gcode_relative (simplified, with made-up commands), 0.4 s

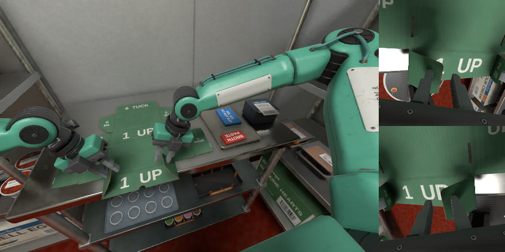R 454 -40 71, 1 40 -92, -3 -92 -40, 30. L 458 120 70, -2 -40 -92, -3 -92 40, 30. Base. Head -18 40. Camera 132 -26 467, 73 -24 -64, -31 -95 0

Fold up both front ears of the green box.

T1 G91 G1 X0.6 Y25.8 Z-34.0 A9.1 B-0.3 C-0.2 S30.0
T2 G91 G1 X-1.0 Y-25.3 Z-33.6 A-9.1 B0.3 C-0.2 S29.6
